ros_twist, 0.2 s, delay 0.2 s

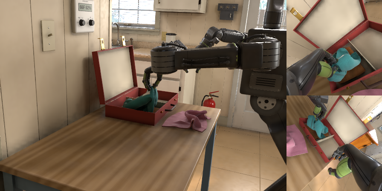R 369 -260 200, 0 0 -100, 91 42 0, 40, tips 15 20 124, 21 74 125, 4 74 125, -13 75 122, -27 76 109. L 492 12 146, 4 1 -100, -100 -2 -4, 0, tips 15 -43 122, 21 -58 125, 4 -56 125, -13 -52 122, -27 -54 109. Base. Camera 61 1189 461, 36 -89 -27, -92 -39 4

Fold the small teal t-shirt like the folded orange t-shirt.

right_twist: {linear: {x: 0.000, y: 0.000, z: 0.000}, angular: {x: 0.00, y: 0.00, z: 0.00}}
right_gripper: {position: 0.040}
right_thumb: {thumb_x: 0.000, thumb_y: 0.000, thumb_z: 0.000}
right_index: {index_x: 0.000, index_y: 0.000, index_z: 0.000}
right_middle: {middle_x: 0.000, middle_y: 0.000, middle_z: 0.000}
right_ring: {ring_x: 0.000, ring_y: 0.000, ring_z: 0.000}
right_little: {little_x: 0.000, little_y: 0.000, little_z: 0.000}
left_twist: {linear: {x: -0.025, y: -0.002, z: -0.054}, angular: {x: -0.01, y: -0.08, z: 0.01}}
left_gripper: {position: 0.000}
left_thumb: {thumb_x: 0.000, thumb_y: 0.000, thumb_z: 0.000}
left_index: {index_x: 0.000, index_y: 0.000, index_z: 0.000}
left_middle: {middle_x: 0.000, middle_y: 0.000, middle_z: 0.000}
left_ring: {ring_x: 0.000, ring_y: 0.000, ring_z: 0.000}
left_little: {little_x: 0.000, little_y: 0.000, little_z: 0.000}
cmd_vel: {linear: {x: 0.000, y: 0.000}, angular: {z: 0.00}}
